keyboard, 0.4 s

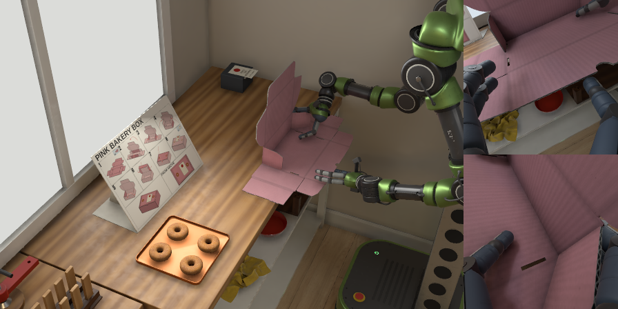R 259 1382 1973, -81 45 -38, -56 -40 73, 72, tips 0 -43 144, 12 47 146, -12 44 147. L 360 1397 1705, -73 25 64, 68 39 62, 109, tips 0 64 146, 12 -63 147, -12 -62 147. Base. Camera 1414, 0 61 79, 100 0 0

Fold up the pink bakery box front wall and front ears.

R> z5 thumb 0 -1 0 index 0 1 0 middle 0 1 0 L> a37 r53 w20 k1 q1 l14
